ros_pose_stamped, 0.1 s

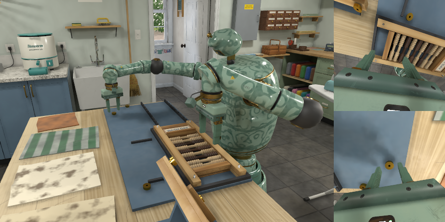R 666 -300 927, 1 -1 -100, 97 26 0, 46. L 428 382 1046, -1 -1 -100, 5 -100 1, 77. Base. Camera 793 1029 1420, -30 -88 -37, -95 32 -1
right_pose: {position: {x: 0.6660, y: -0.2999, z: 0.9269}, orientation: {x: 0.608, y: 0.794, z: -0.003, w: 0.007}}
right_gripper: {position: 0.0459}
left_pose: {position: {x: 0.4278, y: 0.3816, z: 1.0463}, orientation: {x: 1.000, y: 0.024, z: -0.003, w: 0.003}}
left_gripper: {position: 0.0773}
base: {forward: 0.0000, left: 0.0000, turn_left: 0.000}

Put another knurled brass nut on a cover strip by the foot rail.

right_pose: {position: {x: 0.6658, y: -0.3009, z: 0.9096}, orientation: {x: 0.608, y: 0.794, z: -0.003, w: 0.006}}
left_pose: {position: {x: 0.4695, y: 0.3833, z: 1.0307}, orientation: {x: 0.996, y: 0.092, z: -0.003, w: 0.003}}
left_gripper: {position: 0.0487}
base: {forward: 0.0000, left: 0.0002, turn_left: 0.000}
